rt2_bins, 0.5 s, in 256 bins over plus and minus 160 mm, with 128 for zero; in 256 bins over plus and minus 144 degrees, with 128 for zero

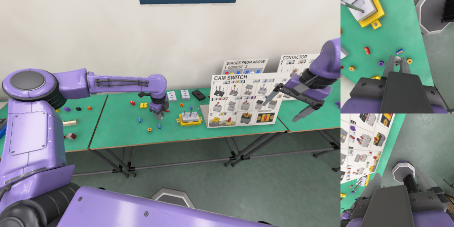R 480 -360 257, 0 0 -100, -64 -76 0, 94. L 493 128 99, 0 0 -100, -94 35 0, 20. Base. Camera 126 12 585, 63 10 -77, 16 -99 0

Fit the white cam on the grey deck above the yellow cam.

0 128 128 128 128 128 128 0 139 80 149 128 128 172 255 128 128 128
